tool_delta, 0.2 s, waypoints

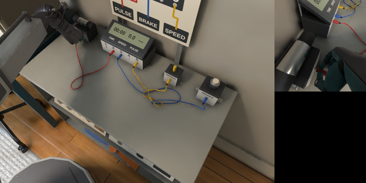R -341 795 817, -6 83 55, 75 40 -53, 0, tips 16 37 105, 20 56 103, 7 33 70, -8 29 65, -17 31 57. Base. Camera 827, -3 86 50, 100 3 0

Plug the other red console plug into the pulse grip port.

R505500503t504523483i504480484m500500500r500500498l500499501 B500500500
